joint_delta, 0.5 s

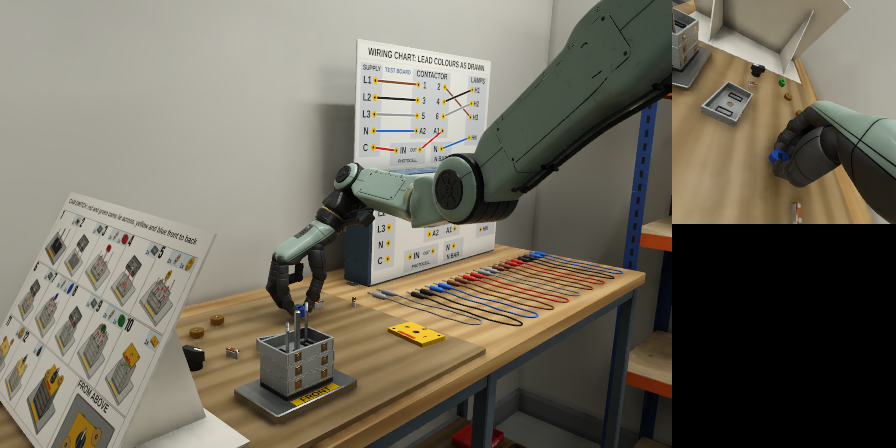R joints -6 44 47 37 -87 -78, 704 193 44, -6 0 -100, 9 100 0, 13, tips 19 40 148, 31 71 150, 8 73 149, -13 49 74. Torso joints 707. Base. Camera -263 517 399, 91 -37 -19, -38 -93 2

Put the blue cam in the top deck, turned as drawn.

R500499515499488508487t502509498i499493498m500497499r500502494 B500500500
